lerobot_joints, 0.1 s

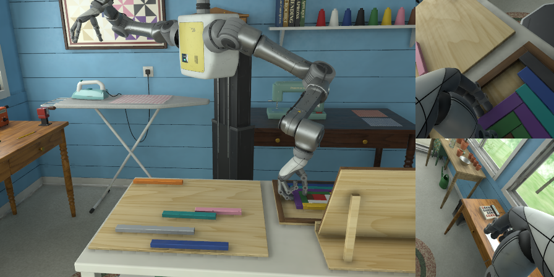R joints 51 85 -12 118 -97 94 -137, 496 -330 547, 0 0 -100, 100 0 0, 104, tips 9 -10 133, 25 112 135, 7 113 135, -11 113 131. L joints -48 47 24 103 74 -65 -66, 93 666 33, -29 24 -93, -71 60 37, 30, tips 15 -28 134, 26 -74 136, 7 -74 135, -11 -43 70. Torso joints 867. Base. Camera 947 1423 604, -51 -80 -31, -84 54 -2
{"right_j1.pos": 51.2, "right_j2.pos": 85.3, "right_j3.pos": -12.2, "right_j4.pos": 117.8, "right_j5.pos": -96.8, "right_j6.pos": 94.0, "right_j7.pos": -137.1, "right_grip.pos": 100, "right_thumb_x.pos": 8.8, "right_thumb_y.pos": -10.0, "right_thumb_z.pos": 133.1, "right_index_x.pos": 24.9, "right_index_y.pos": 112.2, "right_index_z.pos": 134.9, "right_middle_x.pos": 6.5, "right_middle_y.pos": 112.7, "right_middle_z.pos": 135.3, "right_ring_x.pos": -11.4, "right_ring_y.pos": 113.1, "right_ring_z.pos": 131.3, "left_j1.pos": -47.8, "left_j2.pos": 47.4, "left_j3.pos": 23.9, "left_j4.pos": 102.7, "left_j5.pos": 73.9, "left_j6.pos": -64.9, "left_j7.pos": -66.4, "left_grip.pos": 29, "left_thumb_x.pos": 14.8, "left_thumb_y.pos": -27.8, "left_thumb_z.pos": 134.3, "left_index_x.pos": 25.8, "left_index_y.pos": -74.2, "left_index_z.pos": 135.6, "left_middle_x.pos": 6.6, "left_middle_y.pos": -74.2, "left_middle_z.pos": 135.1, "left_ring_x.pos": -10.7, "left_ring_y.pos": -43.4, "left_ring_z.pos": 70.0, "t1.pos": 866.7, "forward.pos": 0.0, "left.pos": 0.0, "turn_left.pos": 0.0}

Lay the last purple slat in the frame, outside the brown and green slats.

{"right_j1.pos": 51.1, "right_j2.pos": 85.3, "right_j3.pos": -12.2, "right_j4.pos": 117.8, "right_j5.pos": -96.8, "right_j6.pos": 94.0, "right_j7.pos": -137.2, "right_grip.pos": 100, "right_thumb_x.pos": 8.8, "right_thumb_y.pos": -9.9, "right_thumb_z.pos": 133.1, "right_index_x.pos": 24.9, "right_index_y.pos": 112.2, "right_index_z.pos": 134.9, "right_middle_x.pos": 6.5, "right_middle_y.pos": 112.7, "right_middle_z.pos": 135.4, "right_ring_x.pos": -11.4, "right_ring_y.pos": 113.1, "right_ring_z.pos": 131.4, "left_j1.pos": -47.9, "left_j2.pos": 47.5, "left_j3.pos": 23.9, "left_j4.pos": 103.6, "left_j5.pos": 73.5, "left_j6.pos": -65.1, "left_j7.pos": -65.4, "left_grip.pos": 28, "left_thumb_x.pos": 14.3, "left_thumb_y.pos": -27.7, "left_thumb_z.pos": 134.3, "left_index_x.pos": 25.7, "left_index_y.pos": -73.2, "left_index_z.pos": 135.4, "left_middle_x.pos": 6.6, "left_middle_y.pos": -74.0, "left_middle_z.pos": 135.5, "left_ring_x.pos": -10.7, "left_ring_y.pos": -43.4, "left_ring_z.pos": 69.9, "t1.pos": 866.8, "forward.pos": -0.1, "left.pos": 0.2, "turn_left.pos": 0.0}
